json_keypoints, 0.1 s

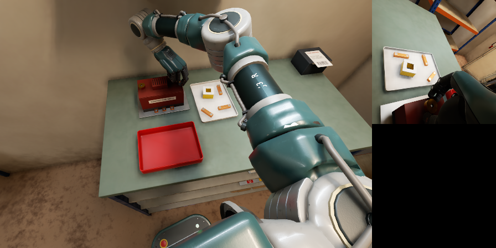R 609 -210 118, 0 1 -100, -81 -59 -1, 28, tips 15 25 124, 24 68 125, 6 68 125, -10 41 66, -22 39 59. Base. Head -24 57. Camera 119 -32 604, 49 -22 -84, -41 -91 0
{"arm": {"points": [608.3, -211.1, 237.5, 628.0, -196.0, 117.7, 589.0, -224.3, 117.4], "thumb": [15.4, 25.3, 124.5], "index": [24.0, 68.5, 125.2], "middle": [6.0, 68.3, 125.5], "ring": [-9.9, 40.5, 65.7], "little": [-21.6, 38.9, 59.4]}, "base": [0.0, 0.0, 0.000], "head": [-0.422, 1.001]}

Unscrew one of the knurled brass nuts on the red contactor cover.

{"arm": {"points": [608.6, -210.6, 238.6, 624.8, -198.0, 118.8, 592.7, -221.2, 118.5], "thumb": [15.4, 27.3, 123.5], "index": [24.0, 67.5, 125.2], "middle": [6.0, 67.3, 124.5], "ring": [-10.0, 40.6, 65.8], "little": [-21.7, 39.6, 59.1]}}
